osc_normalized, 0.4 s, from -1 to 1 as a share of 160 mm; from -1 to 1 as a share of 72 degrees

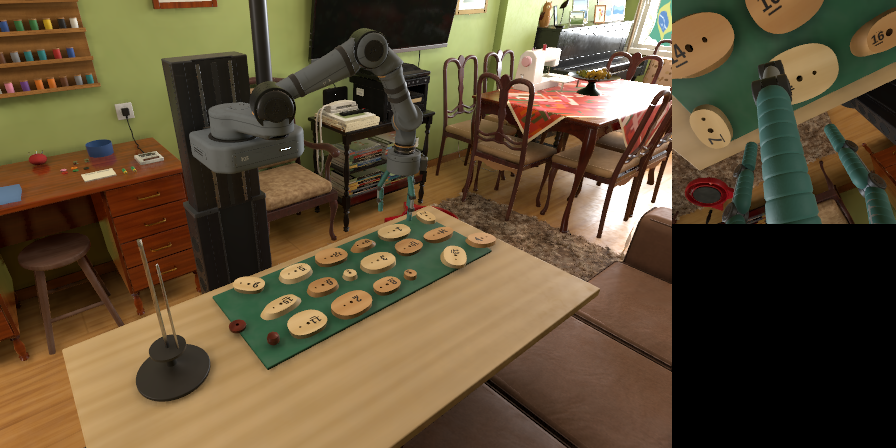R 337 409 875, 1 -2 -100, 27 -96 2, 105. Base. Camera 1218 -491 1526, -70 52 -49, 59 80 -1

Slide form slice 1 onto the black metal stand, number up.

[0.041, -0.028, -0.126, 0.000, 0.000, 0.007, -0.65, 0.000, 0.000, 0.000]
